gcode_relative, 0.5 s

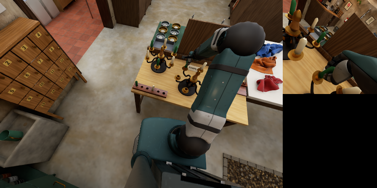R 657 -78 204, -1 -3 -100, 99 -11 -1, 12, tips 15 35 124, 24 62 125, 7 61 125. Base. Camera 0 184 886, 43 8 -90, 17 -98 0

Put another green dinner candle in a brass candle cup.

G91 G1 X-0.4 Y-0.1 Z-4.5 A0.0 B0.0 C0.0 S0.5
